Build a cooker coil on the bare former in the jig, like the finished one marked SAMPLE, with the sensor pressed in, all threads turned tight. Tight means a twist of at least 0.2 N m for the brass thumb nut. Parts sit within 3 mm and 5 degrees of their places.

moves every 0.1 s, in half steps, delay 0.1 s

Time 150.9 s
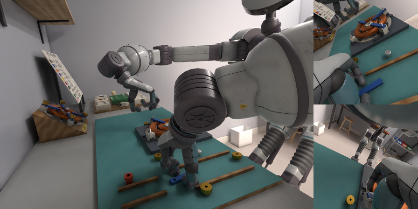C514 R485556443500600500599500514018t524531633i525586635m509554593e514495529 L512576348504600494548493413011t525464633i526420635m509446593e626497305

Lt500496500i500503501
L498500498i501504501
L498500498500500500500t500496500i501505500
Lt500497500i501505500
Li500505500
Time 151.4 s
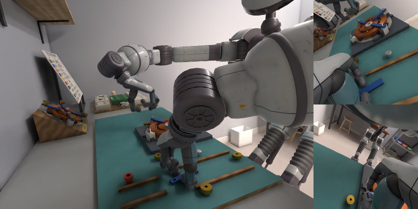C514 R485556443500600500599500514018t524531633i525586635m509554593e514495529 L511576348504600494548493413005t525460633i527424635m509446593e626497305

Lt499498500i500505500
Lt499497500i500505500
Lt500500499i500501499
Lt501497498i501503498m500500499
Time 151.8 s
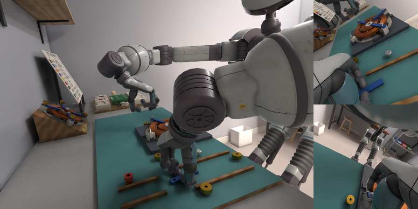C514 R485556443500600500599500514018t524531633i525586635m509554593e514495529 L511576348504600494548493413001t524458634i527429636m509446593e626497305

Lm500500496
L500486500t501496499i501504499
L500466502t500497499m500500496
L495438517502496500500t500496499m500500497
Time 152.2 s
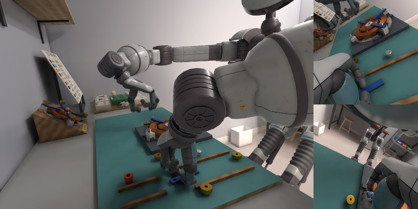C514 R485556443500600500599500514018t524531633i525586635m509554593e514495529 L511574348504600494548493413000t525458633i527429635m509446589e626496305

Re500500502 L488416538504492499500t500495498i500505498m500500497e495462505
L477418571504488497500e479456510
Re500494500 L468442601506484497500t501494498i501506497m500500497e462466516
L463474620508482497500t501493497m500500497e449478523
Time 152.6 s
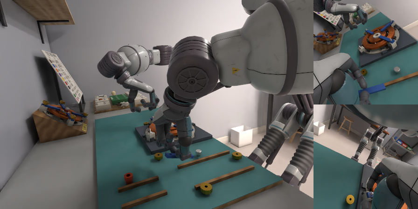C514 R485556443500600500599500514018t524531633i525586635m509554593e514495529 L508559358505600497554495416000t524458633i527429636m509446586e622489307

L458486625508482499500t501492497i501507496m500500497e444476528
L462502626508482499500i501508496m500499497e438486531
L462502626508484499500t502491496m500499497e437482535
L465502617506486501500t502490496i502509495
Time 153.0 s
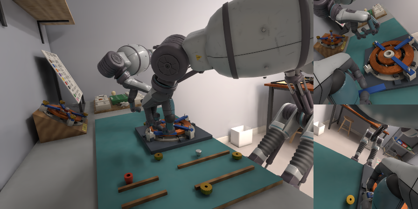C514 R485556443500600500599500514018t524531633i525586635m509554593e514494529 L500556384507600503564497424000t524458634i527429636m509445582e609484314

L469502605504488501500
R500500500 L476502575504492501500m500500498e460490527
L485502545
L493502519
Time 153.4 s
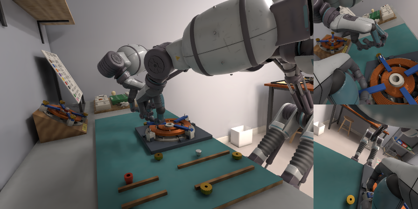C514 R485556443500600500599500514018t524531633i525586635m509554593e514494529 L494556404507600506570499428000t524458634i527429636m509444579e600482320

L499500506
hold
hold
hold
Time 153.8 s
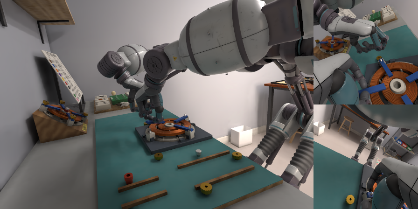C514 R485556443500600500599500514018t524531633i525586635m509554593e514494529 L494556405506600506570500428000t524458634i527429636m509444579e600482320

hold
L499508496507496493500
L499516492514494486500
L499524492514496486500
L497522496511498490500
